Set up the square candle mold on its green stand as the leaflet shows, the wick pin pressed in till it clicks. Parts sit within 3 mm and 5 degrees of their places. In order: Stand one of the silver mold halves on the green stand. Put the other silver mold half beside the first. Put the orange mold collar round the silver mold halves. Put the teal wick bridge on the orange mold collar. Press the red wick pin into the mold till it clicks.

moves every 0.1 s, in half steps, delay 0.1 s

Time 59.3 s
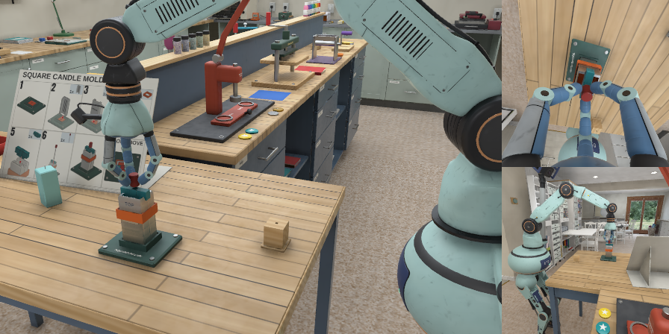C523 R444587445499600500561501580023t500482646i516510646m482510646e526494435

hold
Rm501500501
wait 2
R500476500
R500448498
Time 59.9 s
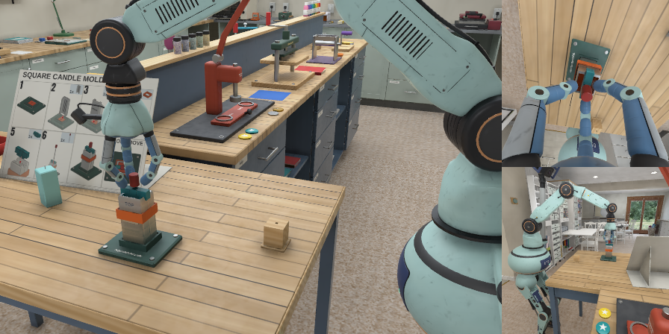C523 R444587445499600500561501580029t500478647i519512646m481512647e526493435

R508424497
R521412497
R543418494
R562432493
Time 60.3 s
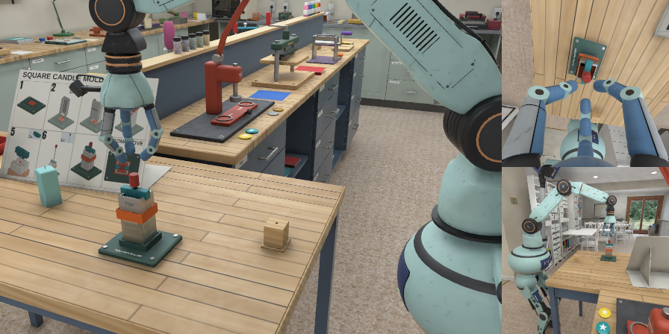C523 R447570444498600500561501580029t500478647i519511646m481511647e534485434

R560450493
R545468494
R523486497
R506496499
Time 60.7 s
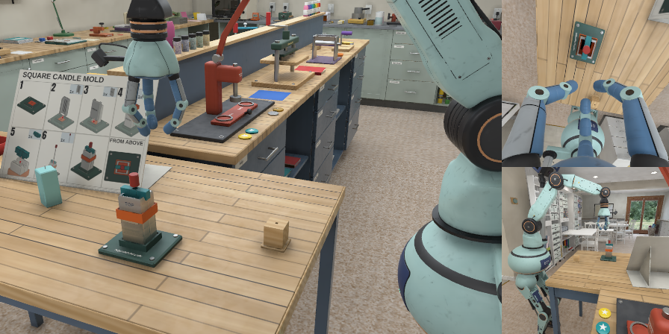C523 R458560443498600500561501580029t500478647i519511646m481511647e544477433

hold
hold
hold
hold
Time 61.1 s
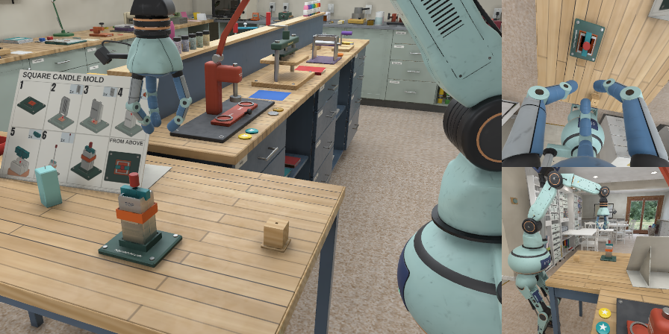C523 R458560443499600500561501580029t500478647i519511646m481511647e544477433

hold
hold
hold
hold
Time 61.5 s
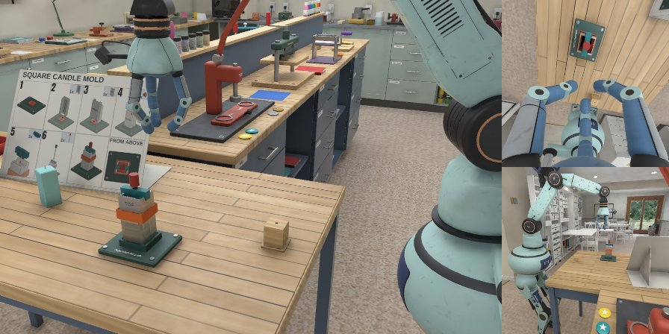C523 R458560443499600500561501580029t500478647i519511646m481511647e544477433

hold
hold
hold
hold
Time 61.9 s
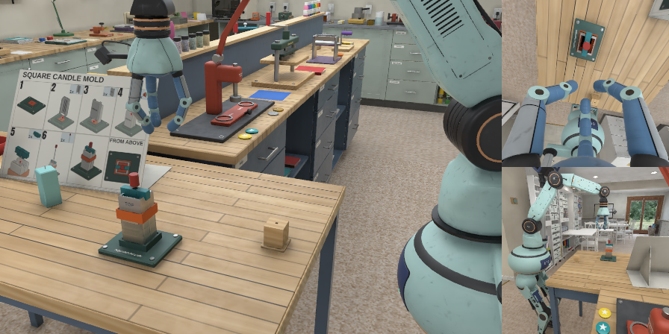C523 R458560443499600500561501580029t500478647i519511646m481511647e544477433

done
